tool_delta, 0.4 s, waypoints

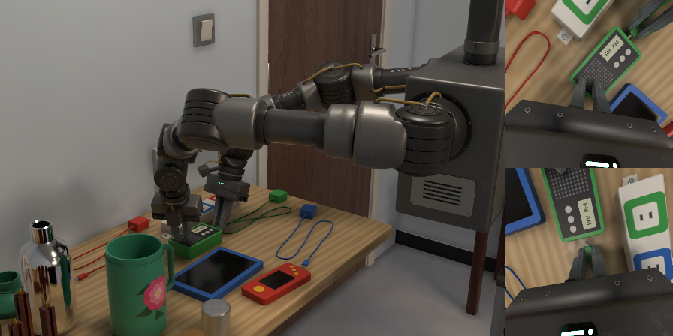R -86 784 1613, -21 94 -26, -77 0 64, 12. L -171 765 1505, 5 95 31, 99 0 -16, 14. Base. Camera 811, 0 36 93, 100 0 0

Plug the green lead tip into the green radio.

R502501502500500499488 L495500513499499500501 B500500500
